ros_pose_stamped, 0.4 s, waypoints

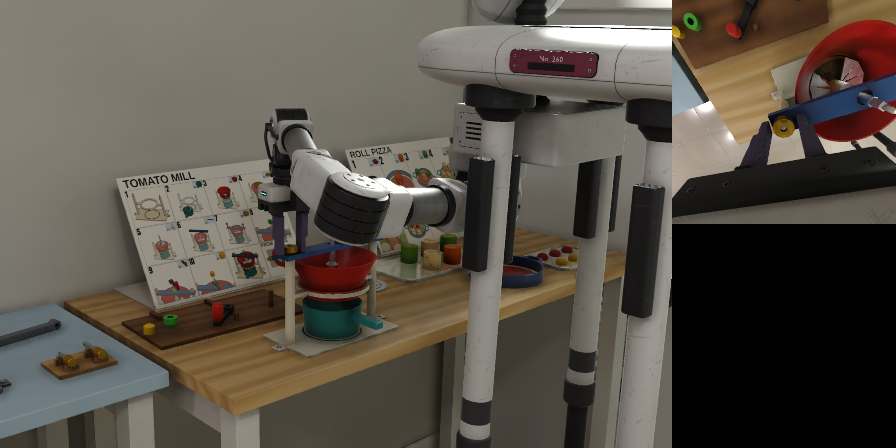R 527 205 198, 0 0 -100, -12 -99 0, 36. Base. Camera -654 1184 622, 71 -66 -24, -68 -74 1
pose: {position: {x: 0.5271, y: 0.2049, z: 0.1984}, orientation: {x: -0.998, y: 0.061, z: -0.002, w: 0.001}}
gripper: {position: 0.0360}
base: {forward: 0.0000, left: 0.0000, turn_left: 0.000}

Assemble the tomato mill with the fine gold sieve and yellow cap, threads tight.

pose: {position: {x: 0.5270, y: 0.2050, z: 0.1982}, orientation: {x: -0.999, y: -0.034, z: -0.001, w: 0.001}}
base: {forward: 0.0000, left: 0.0001, turn_left: 0.000}
